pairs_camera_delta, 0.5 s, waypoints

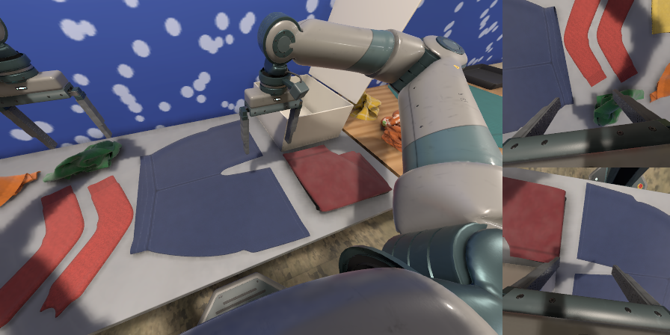R 51 -73 511, 0 66 75, -94 26 -23, 128. L -495 -85 483, 0 66 75, -94 26 -23, 128. Base. Head -20 49. Camera 499, 0 -66 -75

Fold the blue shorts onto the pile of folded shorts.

R: position x=-19 y=-35 z=+37 rotation rx=+1.0 ry=-0.3 rz=+0.3 grip=-21 | L: position x=+10 y=+2 z=+23 grip=-18 | base forward=+0 left=+0 turn_left=+0.0
